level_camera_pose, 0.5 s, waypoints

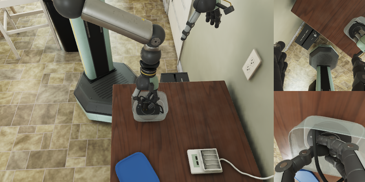R 31 758 502, -8 96 -28, 96 16 25, 20, tips 0 -13 143, 23 4 143, 0 24 149, -23 18 147. L 230 489 653, 0 100 0, -81 0 -59, 126, tips 0 76 145, 23 -74 147, 0 -74 147, -23 -74 147. Camera 813, 0 80 60, 100 0 0
R508690375492596472596516525020t500500500i500500500m500500500r500500500 L558622413500600500419500441126t500500500i500500500m500500500r500500500

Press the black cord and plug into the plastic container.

R508691375492596472596516525005t500519491i500498500m500478493r500485494
